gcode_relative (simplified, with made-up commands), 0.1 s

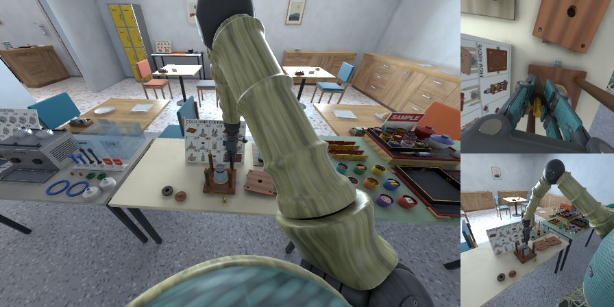R 729 -353 148, -1 1 -100, -77 64 1, 21. Base. Head -27 41. Camera 126 -38 771, 67 -34 -65, -45 -89 0

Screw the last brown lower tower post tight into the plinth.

G91 G1 X0.0 Y-1.1 Z1.0 A-0.3 B-0.1 C3.0 S0.0
